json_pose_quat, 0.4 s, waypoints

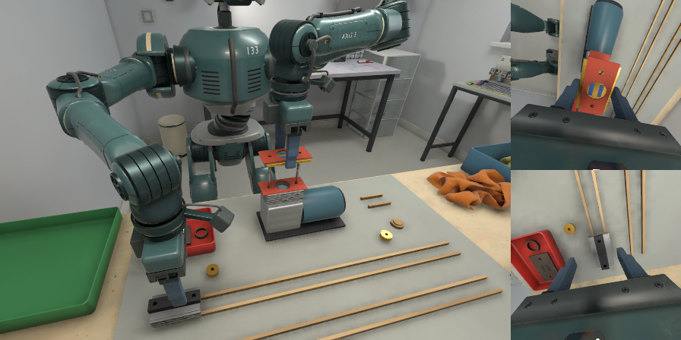R 605 -173 903, -1 2 -100, 100 -1 -1, 74. L 454 56 1021, 0 1 -100, 100 1 0, 57. Base. Camera 869 -106 1279, -81 19 -56, 23 97 0
{"right": {"position": [0.605, -0.173, 0.903], "rotation": [0.009, -0.712, -0.702, -0.003], "gripper": 0.074}, "left": {"position": [0.454, 0.056, 1.021], "rotation": [0.003, -0.705, -0.709, -0.003], "gripper": 0.057}, "base": [0.000, 0.000, 0.000]}

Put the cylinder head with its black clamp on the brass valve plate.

{"right": {"position": [0.616, -0.191, 0.889], "rotation": [0.006, -0.713, -0.701, -0.006]}, "left": {"position": [0.451, 0.032, 1.023], "rotation": [0.001, -0.705, -0.709, -0.003], "gripper": 0.046}}
